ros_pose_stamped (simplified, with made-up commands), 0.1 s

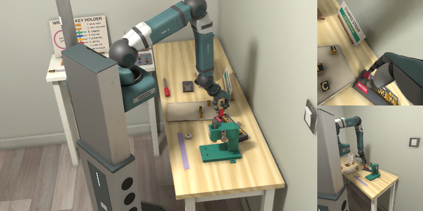R 510 -112 66, -8 4 -100, 95 -30 -9, 8, tips 15 30 124, 15 63 125, 6 44 68. Base. Camera -763 -1200 1275, 52 64 -57, 74 -67 -7
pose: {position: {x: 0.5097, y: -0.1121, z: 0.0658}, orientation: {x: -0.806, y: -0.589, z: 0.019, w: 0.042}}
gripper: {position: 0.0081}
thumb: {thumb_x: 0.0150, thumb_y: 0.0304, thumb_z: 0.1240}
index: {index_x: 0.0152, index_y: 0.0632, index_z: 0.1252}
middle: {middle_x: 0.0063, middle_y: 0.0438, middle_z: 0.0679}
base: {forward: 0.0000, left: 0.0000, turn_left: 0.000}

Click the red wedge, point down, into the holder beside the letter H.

pose: {position: {x: 0.5084, y: -0.1181, z: 0.0657}, orientation: {x: -0.807, y: -0.589, z: 0.022, w: 0.039}}
gripper: {position: 0.0000}
thumb: {thumb_x: 0.0159, thumb_y: 0.0339, thumb_z: 0.1231}
index: {index_x: 0.0160, index_y: 0.0586, index_z: 0.1241}
middle: {middle_x: 0.0063, middle_y: 0.0437, middle_z: 0.0677}
base: {forward: 0.0002, left: 0.0000, turn_left: 0.000}
